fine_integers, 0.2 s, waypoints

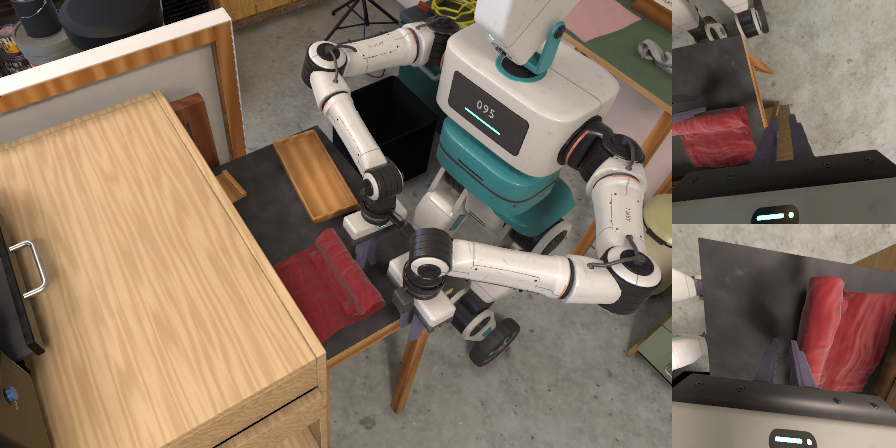R 450 6 25, 9 -1 -100, 99 -13 9, 20. L 522 220 126, 0 0 -100, 13 99 0, 20. Base. Camera 906 488 1064, -36 -47 -81, -80 60 1
45034,590,2516,23063,20306,898,1970,52204,21992,12613,-1973,-31344,4,1976,0,0,0

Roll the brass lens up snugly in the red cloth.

46092,490,3615,23054,20303,911,1970,52206,22001,12609,-1971,-31343,6,1976,-10,0,-1
